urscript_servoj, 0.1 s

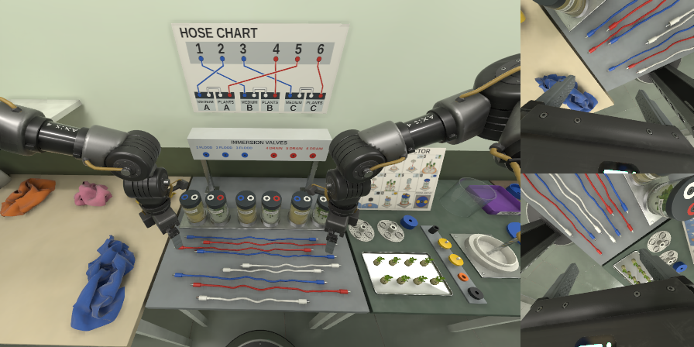R joints 107 24 -123 125 -67 2 124, 415 -220 258, -3 -13 -99, 89 -46 3, 110. L joints 107 34 -125 123 -67 0 129, 425 278 248, -4 9 -100, -71 -70 -4, 110. Torso joints 883. Base. Head 0 45. Camera 132 0 782, 71 0 -70, 0 -100 0
servoj([1.8711, 0.4113, -2.1441, 2.1818, -1.1709, 0.0278, 2.1668]) # right
rq_move(0) # right
servoj([1.8632, 0.5946, -2.1865, 2.1549, -1.1616, -0.0068, 2.2556]) # left
rq_move(0) # left
set_torso([0.883])
set_base([0.000, 0.000, 0.0000])
set_head([-0.0013, 0.7817])

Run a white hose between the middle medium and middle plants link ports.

servoj([1.8541, 0.3989, -2.1503, 2.1736, -1.1692, 0.0142, 2.1120]) # right
rq_move(93) # right
servoj([1.8380, 0.5196, -2.1681, 2.1489, -1.1617, -0.0093, 2.2173]) # left
rq_move(91) # left
